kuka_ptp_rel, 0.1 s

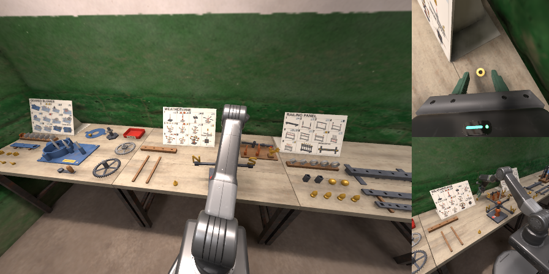R joints 7 72 34 29 68 97, 808 -41 70, 18 43 -88, 92 -38 0, 51. Torso joints 421. Base. Head 7 38. Camera -81 10 737, 79 10 -61, 12 -99 0

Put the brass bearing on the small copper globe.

PTP_REL {A1 -0.04, A2 0.15, A3 -0.11, A4 0.00, A5 -0.05, A6 0.02}
